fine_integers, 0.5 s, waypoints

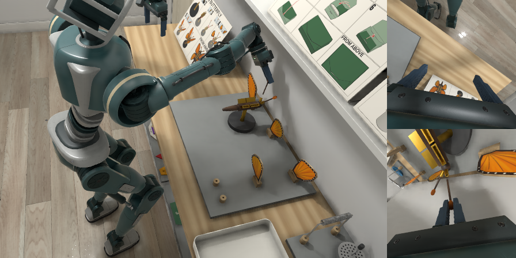R 642 -276 203, 8 -69 -71, 52 64 -56, 10. L 380 181 280, 0 0 -100, 0 100 0, 110. Base. Camera -310 -868 1003, 47 50 -73, 79 -61 10
64215,-27575,20314,6817,25894,-10158,1042,37954,18137,28023,-15,31367,14,11000,0,0,0

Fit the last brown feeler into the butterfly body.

63865,-27761,19490,6848,25898,-10151,0,37978,18175,28036,-25,31409,-8,11000,6,-2,3
